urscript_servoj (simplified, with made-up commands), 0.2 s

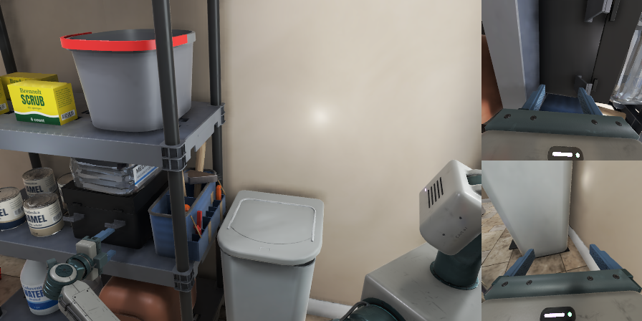R joints -38 33 111 -54 19 -107, 376 -300 259, 82 50 -27, 53 -85 4, 110. L joints 49 40 55 101 -74 -156, 777 497 616, 68 -72 -15, 11 -11 99, 66. Torso joints 235. Camera -179 615 1297, 78 -47 -42, -52 -85 0
right: servoj([-0.6598, 0.5839, 1.9416, -0.9403, 0.3261, -1.8670])
right: rq_move(0)
left: servoj([0.8587, 0.6995, 0.9674, 1.7591, -1.2928, -2.7281])
left: rq_move(103)
set_torso([0.235])

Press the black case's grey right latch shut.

right: servoj([-0.6599, 0.5835, 1.9405, -0.9375, 0.3267, -1.8700])
left: servoj([0.8820, 0.6720, 0.9595, 1.8285, -1.2450, -2.7502])
left: rq_move(102)
